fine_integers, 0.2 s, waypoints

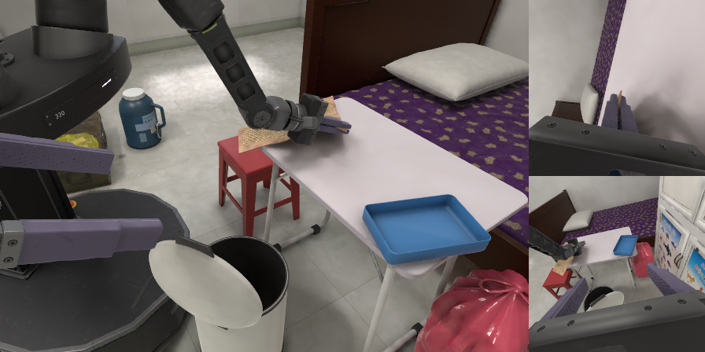R 470 -329 866, 56 67 -50, 77 -64 0, 110. L 663 289 611, 74 56 -38, -25 -29 -92, 2. Camera 656 -536 1082, -18 76 -62, 97 24 1
46976,-32879,86551,-21752,-10160,-12624,11000,66287,28915,61079,-18385,8254,-6464,244

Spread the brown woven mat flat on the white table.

46983,-32838,86586,-21729,-10175,-12631,11000,72234,21515,61136,-18214,8605,-6469,65
